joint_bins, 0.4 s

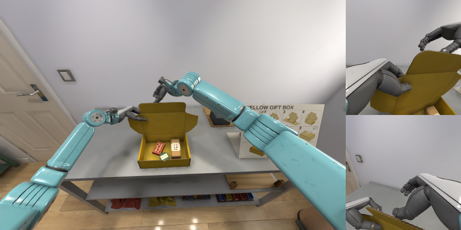R joints 76 13 -61 76 50 -53 70, 627 58 299, 6 66 -75, 100 0 8, 48, tips 14 17 124, 21 79 125, 4 79 125. L joints 41 27 -24 85 69 -53 33, 594 124 201, 0 -82 -58, -100 0 -1, 0, tips 19 -39 124, 22 -51 125, 7 -50 125. Torso joints 385. Base. Camera 127 -5 602, 77 -4 -63, -5 -100 0

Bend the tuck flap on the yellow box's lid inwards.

134 126 113 137 133 95 140 140 128 127 129 128 128 128 128 128 128 128 128 128 127 128 128 128 1 128 128 128 128 128 128 128 128 128 128 128 128 128
